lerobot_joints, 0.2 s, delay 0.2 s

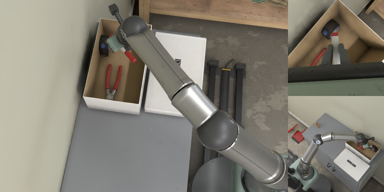R joints 3 42 -51 69 35 58 173, 626 -374 132, 32 -30 -90, -69 -72 -1, 15. Torso joints 523. Camera 469 184 1133, 4 -35 -94, -99 -13 1
{"j1.pos": 3.0, "j2.pos": 41.7, "j3.pos": -51.5, "j4.pos": 68.5, "j5.pos": 35.2, "j6.pos": 58.0, "j7.pos": 172.6, "grip.pos": 14, "t1.pos": 522.8}

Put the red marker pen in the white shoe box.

{"j1.pos": 0.2, "j2.pos": 46.1, "j3.pos": -53.1, "j4.pos": 76.5, "j5.pos": 41.4, "j6.pos": 49.3, "j7.pos": 169.1, "grip.pos": 0, "t1.pos": 523.5}
